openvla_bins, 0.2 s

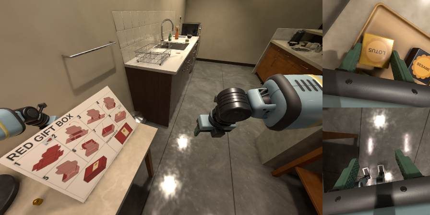R 188 110 459, 0 56 83, 100 0 0, 70. L -624 113 678, -2 37 93, 100 -5 5, 55. Base. Head 0 42. Camera 566, 0 -74 -67

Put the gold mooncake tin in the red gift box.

128 128 128 128 128 128 162 129 106 108 128 128 128 109 128 128 128 128 128
